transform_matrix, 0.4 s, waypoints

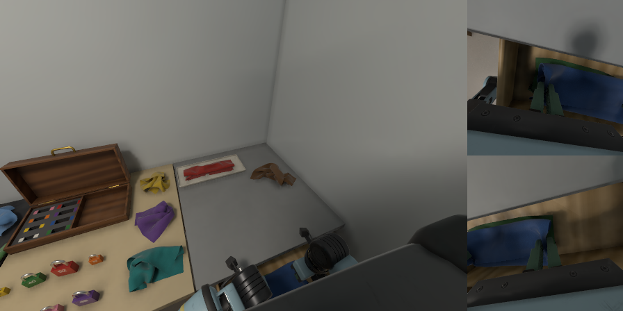R 241 -308 778, 9 8 -99, 8 -99 -8, 10. L 232 -113 774, 12 -5 -99, 6 -100 6, 7. Base. Head -17 37. Camera 94 -26 1456, 76 -24 -60, -30 -96 0
right matrix: 0.993 0.078 0.088 0.241 0.070 -0.994 0.085 -0.308 0.094 -0.078 -0.992 0.778; gripper: 0.010
left matrix: 0.991 0.059 0.119 0.232 0.065 -0.996 -0.053 -0.113 0.115 0.060 -0.992 0.774; gripper: 0.007
base: 0.000 0.000 0.000
head: -0.300 0.650

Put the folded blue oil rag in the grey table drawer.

right matrix: 0.993 0.078 0.089 0.242 0.070 -0.994 0.084 -0.308 0.095 -0.077 -0.992 0.774; gripper: 0.007
left matrix: 0.991 0.058 0.121 0.232 0.065 -0.996 -0.055 -0.113 0.117 0.062 -0.991 0.771; gripper: 0.005
